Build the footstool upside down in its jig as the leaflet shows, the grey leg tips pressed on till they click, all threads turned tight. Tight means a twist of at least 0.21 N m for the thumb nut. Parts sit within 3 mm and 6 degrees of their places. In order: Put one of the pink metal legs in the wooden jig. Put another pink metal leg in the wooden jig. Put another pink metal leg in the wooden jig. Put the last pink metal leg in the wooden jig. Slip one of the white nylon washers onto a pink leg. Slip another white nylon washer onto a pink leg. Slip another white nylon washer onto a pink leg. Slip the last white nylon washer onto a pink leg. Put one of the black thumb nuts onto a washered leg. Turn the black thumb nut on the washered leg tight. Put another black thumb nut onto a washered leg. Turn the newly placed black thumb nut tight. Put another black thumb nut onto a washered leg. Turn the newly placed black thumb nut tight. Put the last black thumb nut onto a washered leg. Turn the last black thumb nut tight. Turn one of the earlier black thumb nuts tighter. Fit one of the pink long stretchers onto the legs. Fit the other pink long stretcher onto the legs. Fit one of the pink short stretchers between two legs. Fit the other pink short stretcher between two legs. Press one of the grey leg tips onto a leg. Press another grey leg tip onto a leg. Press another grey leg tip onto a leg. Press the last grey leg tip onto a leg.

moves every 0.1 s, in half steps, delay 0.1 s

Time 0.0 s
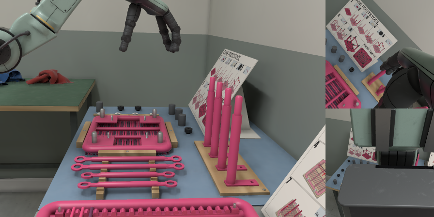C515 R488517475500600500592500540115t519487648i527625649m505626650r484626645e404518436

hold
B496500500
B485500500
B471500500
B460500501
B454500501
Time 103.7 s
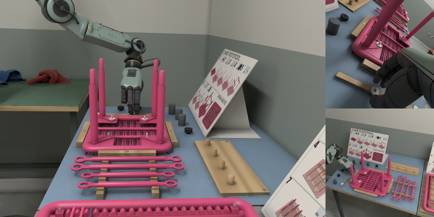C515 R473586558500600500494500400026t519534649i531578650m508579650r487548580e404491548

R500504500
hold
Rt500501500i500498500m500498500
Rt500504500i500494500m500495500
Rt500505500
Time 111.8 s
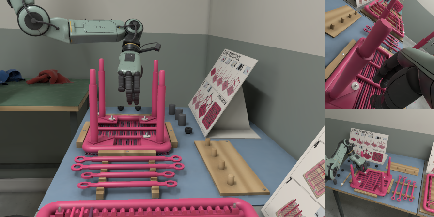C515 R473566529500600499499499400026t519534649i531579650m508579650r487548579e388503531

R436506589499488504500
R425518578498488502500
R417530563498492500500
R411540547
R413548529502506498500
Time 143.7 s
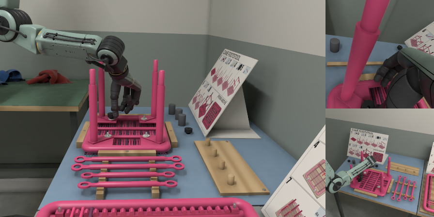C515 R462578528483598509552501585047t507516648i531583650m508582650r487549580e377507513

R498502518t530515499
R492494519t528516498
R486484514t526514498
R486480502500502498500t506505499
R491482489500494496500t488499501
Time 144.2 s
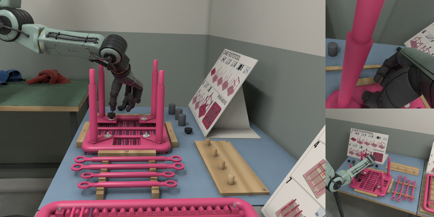C515 R462576531482598510552500585031t540533647i531583650m508582650r487549580e378507513

R492492481499484494500t481497502
R489500479497476490500t485497501
R485500480495472489500
R481498480495468489500
R481498480497468488500
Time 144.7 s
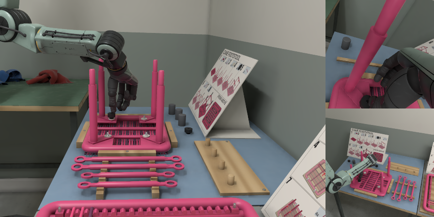C515 R459574525490599505535499594033t520530649i531583650m508582650r487549580e377507513

R483500480497470488500
R486502482495472491500
R488502483495474491500
R493500489497484494500
R496500497
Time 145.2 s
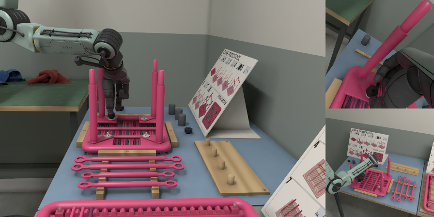C515 R456574520500600500509500600033t520530649i531583650m508582650r487549580e376507512

hold
hold
R498506502t500501500i500499500m500499500
R497512504
R496516502
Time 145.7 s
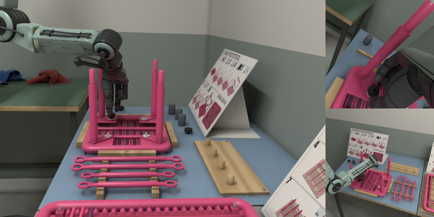C515 R455575520500600500508500600032t520530649i531582650m508582650r487549580e376507512

R498516500t499502500i500499500m500498500
R502512500500504500500t499505500i500495500m500494500
R502508500500506500500
R500506500t500505500i500495500m500494500
R498502500500498500500t500501500i500495500m500494500
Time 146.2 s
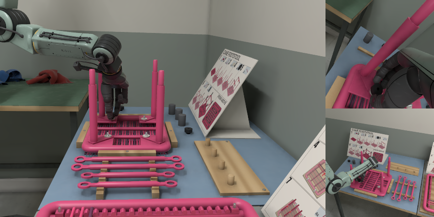C515 R455579520499600500511500599023t519535649i531577650m508576650r487549580e376507512

R498500500500494500500t500499500i500495500m500497500
R500500500500492500500t501507498i499497499m500496498
R500500500500496500500t503522493i498492497m500490495r500500497
R500500498500506500500t504536486i498485494m499485492r500500496
R498500498500530500500t505538484i498483493m499483491
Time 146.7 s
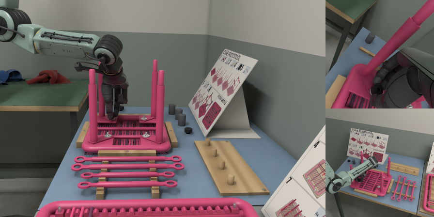C515 R455579521499600500507500600018t519537648i530575650m508573650r487549578e377507512

R498500500500552500500i497482493m499482491r500500496
R498498502500562498500t505536485
R498498502500564498500m499483492r500500497
R498498502500564500500r500501497
R498498502500564500500
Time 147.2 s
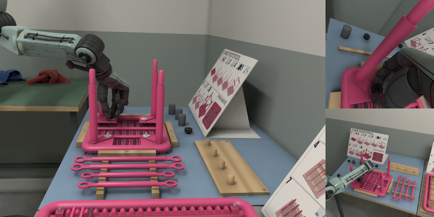C515 R455579520499600500555500584017t519538648i530575649m508573649r487549573e363509516

R498498502500564498500r500501497
R498498502500560498500
R498498502500538498500r500501497
hold
hold
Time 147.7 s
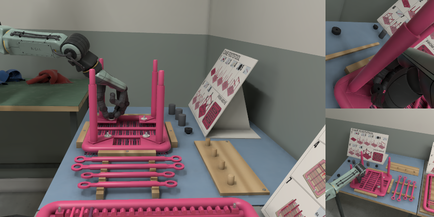C515 R455579520499600501587500549017t518538648i530575649m508573649r487550569e349509520

Rr500501499
Rt504528490i499486496m499487495
R500498502500498500500t501510498i500495499m500495499
R500498502500496500500t500499500i499500500m500501500r500499501
R500500502500490500500i499501500
R500500500500480500500t500500499m500501499
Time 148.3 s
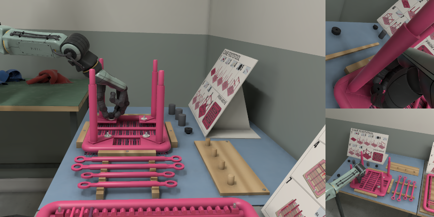C515 R455579520500600500586500551019t518536649i531575650m508574650r487551568e349509520

R500500500500458500500t500500499i500501499
R500500500500438500500t500498500i500503500m500503500
R502500498500430500500i500503499m500503500
R502500500500430502500t500498500m500503500
R502498500500430502500i500500499
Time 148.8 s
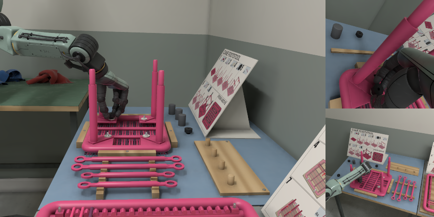C515 R455579520501600500557500582025t518534648i530579650m508577650r487550568e360509516

R502498500500432502500t501501500i501501501m500499500r500498511
R500498500500452502500t501504501i501499501m500496500
R500500498500476502500t501503501i501498501
R500500498500488502500t501504500i500496500m500495500
R500500500500492500500t501505500i500495500m500500501
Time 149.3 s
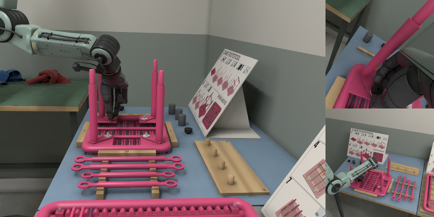C515 R455579520500600500510500599022t519535649i531579650m508575650r487548579e375507512

Rt500501500i500495500
R500500500498506500500t501507498i499497499m500496498
R500500500498530502500t502521493i498491497m499489495r500500497
R500500500500552500500t503528489i498488495m499486493r500500496
R498500500500562498500t503527491i498488496m499487495
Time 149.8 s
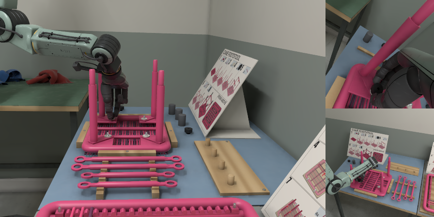C515 R455579520499600499516501599018t519537649i531576650m508574650r487548579e374508513

R498498500500564498500t504528489i498486495m499487494r500500497
R500498502500564500500t505531488i498484495m499485494r500500497
R500500502500564500500t506535485i497483494m499483492r500500497
R500498502500564498500t506537484i497482494m500482492r500501497
R500498502500560498500m500483492r500501497
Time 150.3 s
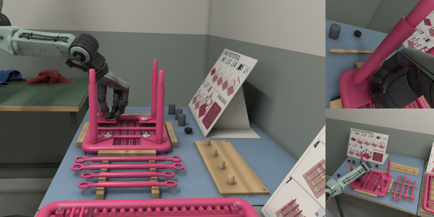C515 R455579520498600500569501572016t518539648i531575649m507573649r487548573e356510518

R500498502500538498500r500501497
hold
R502498500t509537484r500501498
hold
Rt507529490i498487496m499486494
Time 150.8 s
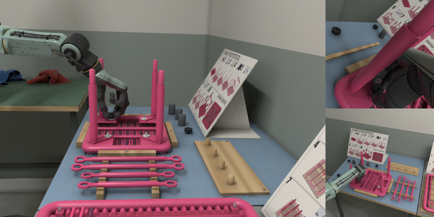C515 R455579520499600500587500550016t516539648i531574650m508573650r487550569e348509520

Rt502510497i499496498m500495498
R500500500500496500500t499500500i499500500m500501500r500499501
R500500500500490500500t499500500i500501500
R500500500500482500500t499500500m500501500
R500500500500460500500t500500499i500501500
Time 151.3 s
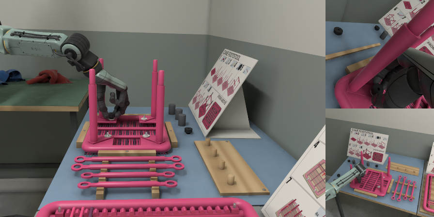C515 R455579521500600500585500553020t516536649i531576650m508575650r487550569e349509519

R502500500500440500500t500498500i500503500m500503500
R502500500500430500500t500496499i500504499m500504499
R502500500500428502500m500505499
R502500498500428502500i500501500m500502500
R500500498500432502500t503502501m500499501r500499510
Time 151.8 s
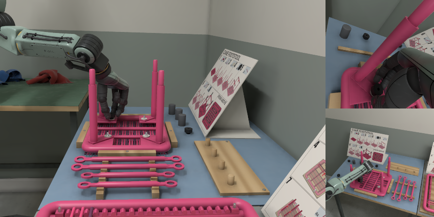C515 R455579521500600500545500589027t516533648i531580649m508579649r487549569e364509515

R500500500500452502500t504504501i499498501m500497501
R500498500500476502500t503504501i499496500m500495500
R498500500500488502500t501505500i500495500m500495500
R498500500500492502500t500505500i500495500m500495500
Rt501500500i500499500m500499500
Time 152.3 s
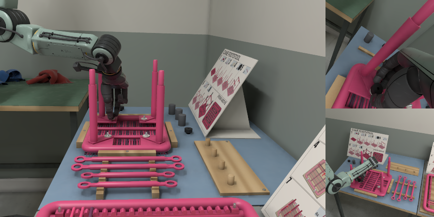C515 R455579520500600500508500600021t519536649i531578650m508575650r487548579e376507512

R500500500500506500500t502514496i499494498m500494497r500500499
R500500500500530500500t503528490i498487495m499488494r500500496
R498500500500552500500t505538483i497481493m499483491
R498500500500562500500r500500496
R500498500500564500500t508537484i497482494m499482492r500500497
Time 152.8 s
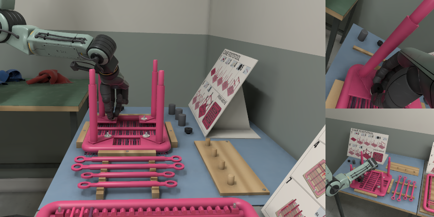C515 R455579520499600500527500596016t517539648i531575649m508574649r487549576e371508513

R500498502500564498500r500500497
R500498502498566498500r500500497
R500498502498566498500t511536484r500501497
R500498500500560498500
R502498500500536498500t513537484m499481491r500501497
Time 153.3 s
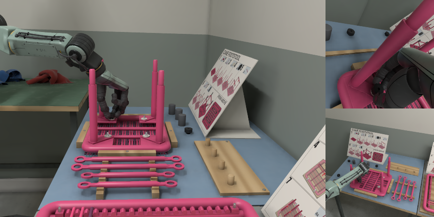C515 R455579521499600500578501563015t514539648i531574649m508574650r487549572e353510519

R502498500500514498500
hold
Rt515537484r500502498
Rt512528490i498488496m500485494r500501499
R502498500500498500500t504510498i499496499m500495498
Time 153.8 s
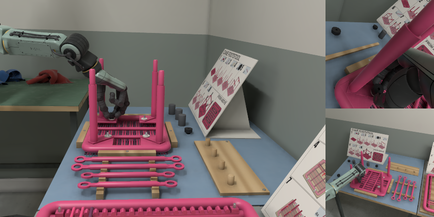C515 R455579521500600500587500550015t513539648i531573649m507574650r487551568e348509520

R502500500500496500500t499500500i500501500m499500500r500499501
R502500500498492500500t499500500m499501500r500499501
R500500500498482500500t500500499i500501500
R500500498500460500500i500501500m500501500
R502500498500440502500t500498500i500503500m500503500
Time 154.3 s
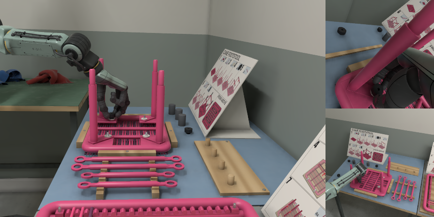C515 R455579521500600500580500560020t513537648i531576650m507576650r487550569e350509519

R502500500500430502500t500496500i500504500m500505500
R500500500500428502500m500503500
R500500500500428502500m500501500
R500500500500432502500t507503501i499498500m501498500r500498511
R500500500500452502500t507505501i499495500m501495500
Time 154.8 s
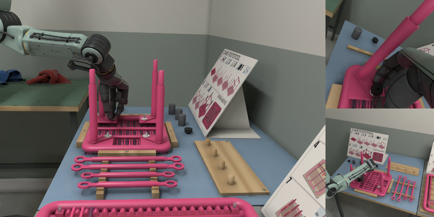C515 R455579520501600499527500596027t513533648i531580650m507579650r487550569e368509514

R500500500500474502500m501495500
R498500500500486502500t502505500i500495500m501495500
R498500500500490502500t501500500i500500499m500494500
R498500500500496502500t501508498i500496499m500496498
R498500500500506502500t502522492i498489496m499491495r500501497
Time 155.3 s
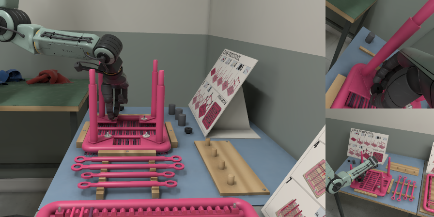C515 R455579520500600499506501600020t519536649i531577650m508574651r487548580e377507512

R498500500500530500500t504536485i497482494m499485491r500500496
R498500500500552500500t505538483i497481493m499483491
R498498500500562498500t507537484r500500497
R498498500500566498500t510536485m499482492r500500497
R500498500500566498500t513536485i497484494m499481491r500500497
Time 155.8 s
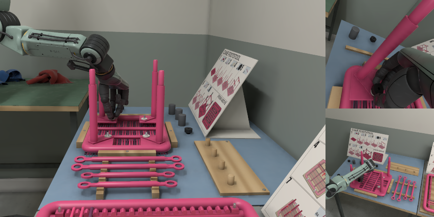C515 R455579520499600500544501590015t512540647i531573649m508575649r487548575e367509514

R500498500500566498500t516535485r500501497
R502498500500566498500t518536485r500501497
R500498500500560498500
R500498500500538498500t520536485m499480491r500501497
hold
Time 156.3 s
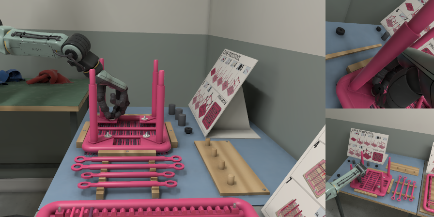C515 R455579521500600501585500552014t509541647i532572649m508575650r487549571e350509519

hold
Rt522536484i496485494m499479490r500501498
hold
Rt517528490i497488496m499484493r500501499
R502498500t503510498i499496499m499494498r500500501
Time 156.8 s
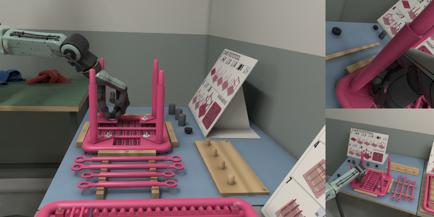C515 R455579521500600501586500550014t514540648i532572649m508576650r487551567e348509520

R504498500498498500500t496500499i500501500m499500500r500499501
R504498500500492500500t496500499r500499501
R502500498500482500500t498500499m501500500
R502500498500460502500i500501500m501501500
R502500498500438502500t499499500i500503500m501503500
